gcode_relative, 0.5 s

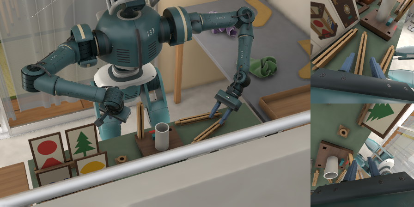R 360 -175 218, -43 12 -89, -68 -69 24, 32. L 361 280 62, 30 -70 -65, -92 -40 0, 46. Base. Camera 1559 -474 1378, -70 27 -66, 36 93 0

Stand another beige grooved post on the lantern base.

T1 G91 G1 X-13.4 Y-66.6 Z6.2 A-9.7 B-12.2 C-13.1 S32.2
